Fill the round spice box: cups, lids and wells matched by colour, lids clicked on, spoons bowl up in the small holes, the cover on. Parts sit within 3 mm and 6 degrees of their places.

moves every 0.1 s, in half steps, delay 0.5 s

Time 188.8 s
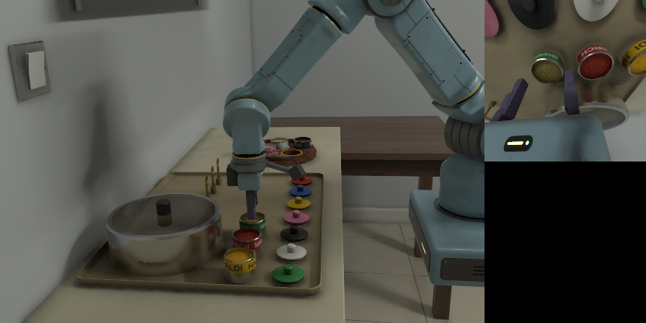C518 R501600473500600500494500400063e563496485

R500510500
R500518500
R500526502
R500528504
R500528504
R498520502
R500512500
hold
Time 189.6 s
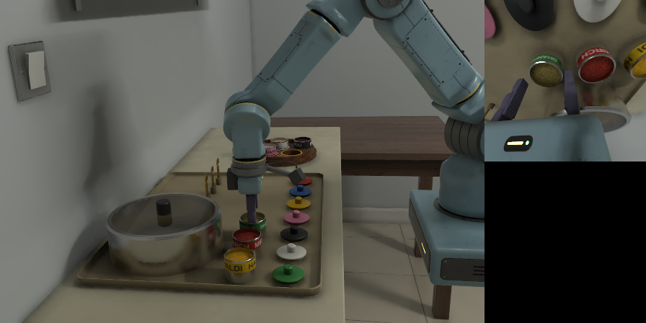C518 R501603473500600500495500400063e562497485

hold
hold
R498500500500500502460
R500500500500500502460
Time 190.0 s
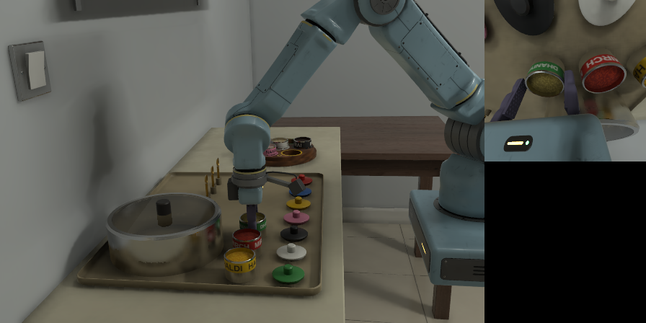C518 R501608473500600500495500400063e559499485

R500500500500500500460
R500500500500500498460
R500500500500500500490
R500500500500500500490
R500492500500500500490
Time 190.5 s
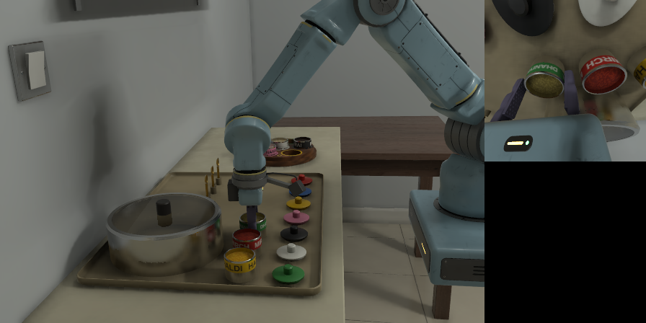C518 R501608473500600500495500400061e559499484

R500480500
R502458506
R503434516
R507426540
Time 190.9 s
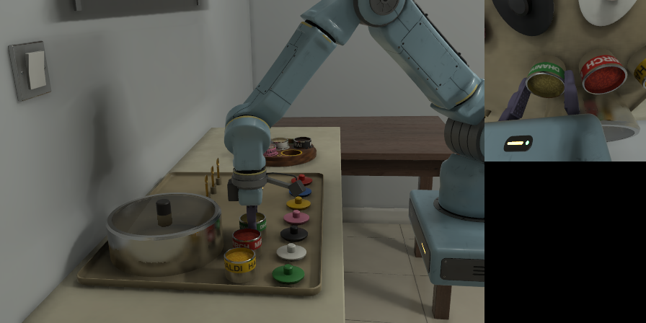C518 R501608473500600500494500400053e559499484

R515434567
R520456591
R521478603
R522494609
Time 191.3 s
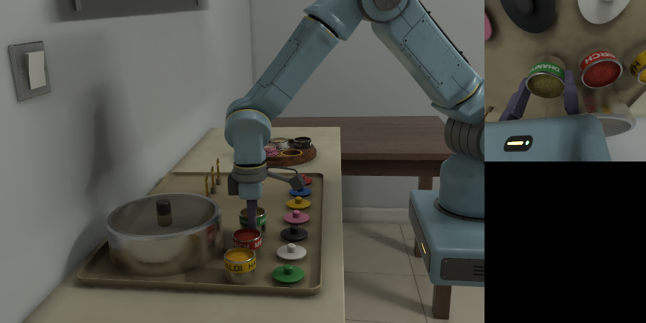C518 R501604474500600500495500400053e561497485

R522500611
R524502609
R524504607
R522502609
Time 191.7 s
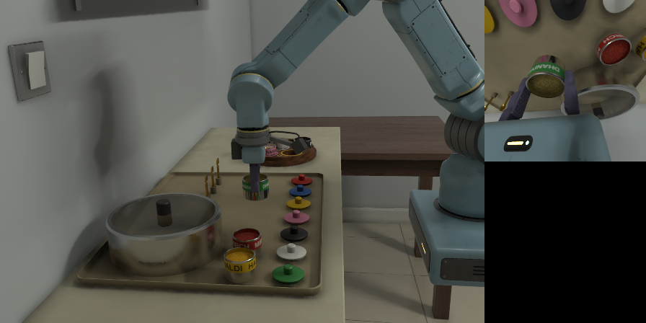C518 R504590487500600500494500400053e569489494

R522502611
R524502609
R524504607
R524502609
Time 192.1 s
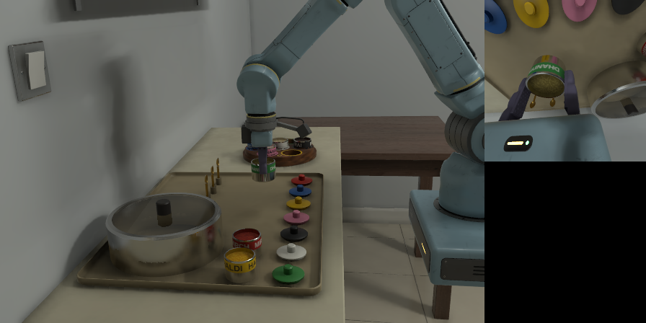C518 R509590510500600499494499400053e572486505

R522502609
R522502609
R522502607502500502500
R524502609
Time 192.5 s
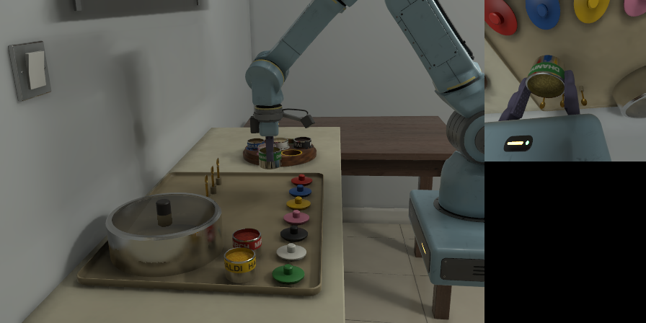C518 R514590534500600499494499400053e573485516

R522502609
R522502609
R524502609
R524502609
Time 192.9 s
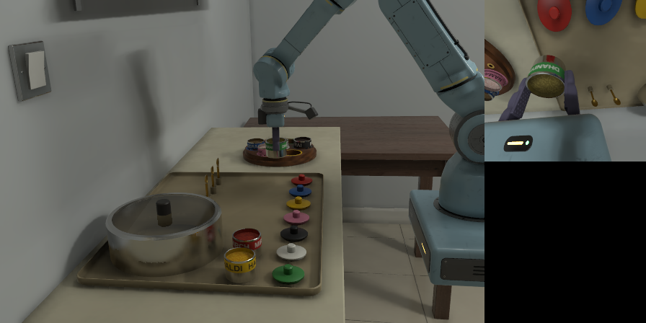C518 R519591558500600499494499400053e573486527

R522502609
R522502607
R524504607
R523506603
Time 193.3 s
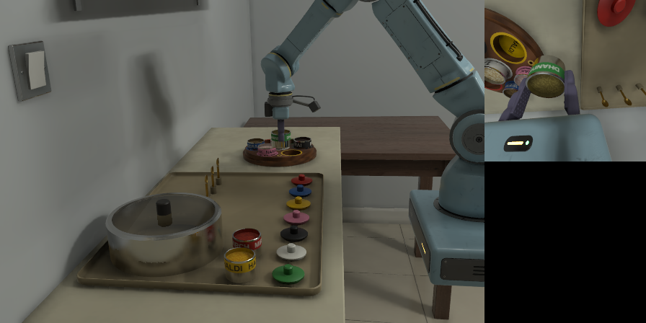C518 R523591581500600500495500400053e573490539

R519506593e498538552
R515508573e495534540
R510510549
R506508530
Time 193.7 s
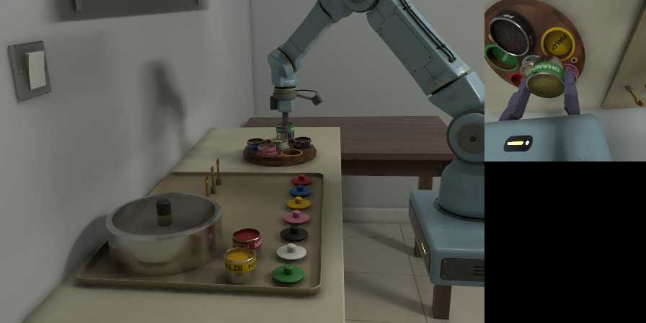C518 R528592605500600500495500400053e573496553

R503506514
hold
R500502500
hold
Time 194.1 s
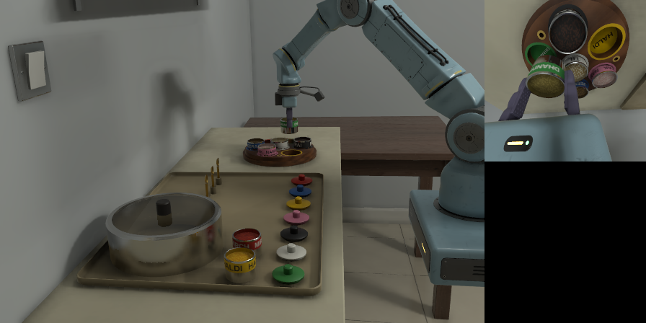C518 R533594625500600500495500400053e573504564

hold
R500512500
R500528498
R500536500
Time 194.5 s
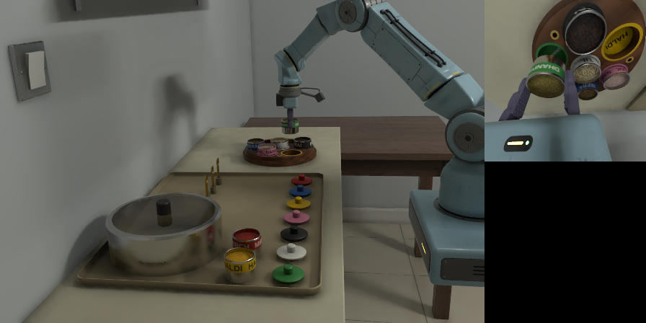C518 R533595629500600500495500400053e573506567

R500534500
R500530500
R500526500
R500522500
R500518500
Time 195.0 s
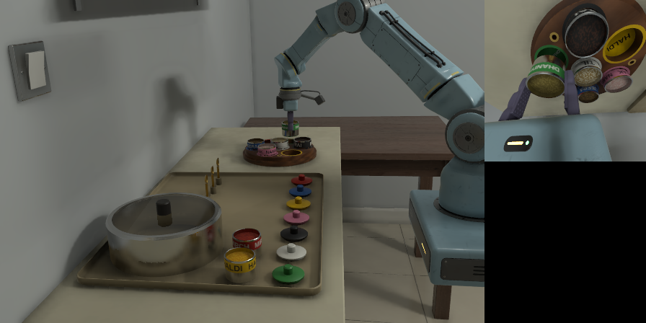C518 R534598629500600500495500400053e572507568

R500510500
hold
hold
R500502500500500500510
